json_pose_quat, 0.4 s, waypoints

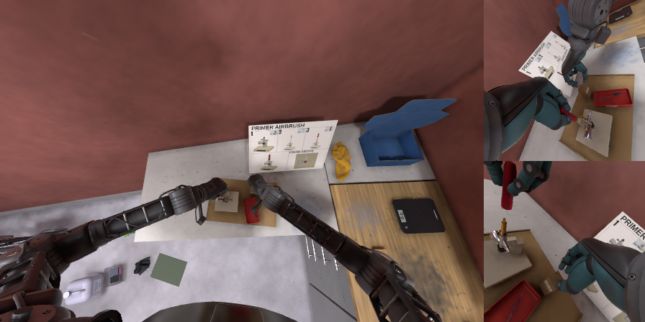R 413 -33 123, 0 1 -100, 86 51 1, 22, tips 15 29 125, 24 65 126, 6 65 125, -10 41 66. L 350 115 213, 0 -1 -100, -75 67 -1, 6, tips 15 -37 124, 23 -58 125, 6 -57 125, -11 -43 56. Base. Head 6 69. Camera 216 6 971, 36 4 -93, 11 -99 0
{"right": {"position": [0.413, -0.033, 0.123], "rotation": [0.003, -0.494, -0.870, -0.005], "gripper": 0.022, "thumb": [0.015, 0.029, 0.125], "index": [0.024, 0.065, 0.126], "middle": [0.006, 0.065, 0.125], "ring": [-0.010, 0.041, 0.066]}, "left": {"position": [0.350, 0.115, 0.213], "rotation": [0.002, 0.408, -0.913, 0.006], "gripper": 0.006, "thumb": [0.015, -0.037, 0.124], "index": [0.023, -0.058, 0.125], "middle": [0.006, -0.057, 0.125], "ring": [-0.011, -0.043, 0.056]}, "base": [0.000, 0.000, 0.000], "head": [0.106, 1.199]}

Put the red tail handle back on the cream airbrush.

{"right": {"position": [0.413, -0.032, 0.124], "rotation": [0.002, -0.493, -0.870, -0.005], "gripper": 0.023, "thumb": [0.015, 0.028, 0.125], "middle": [0.006, 0.066, 0.125]}, "left": {"position": [0.343, 0.098, 0.213], "rotation": [0.003, 0.392, -0.920, 0.006], "gripper": 0.000, "thumb": [0.015, -0.049, 0.120], "index": [0.022, -0.051, 0.122], "middle": [0.006, -0.052, 0.122], "ring": [-0.010, -0.043, 0.056]}, "base": [0.000, 0.000, 0.001], "head": [0.110, 1.198]}
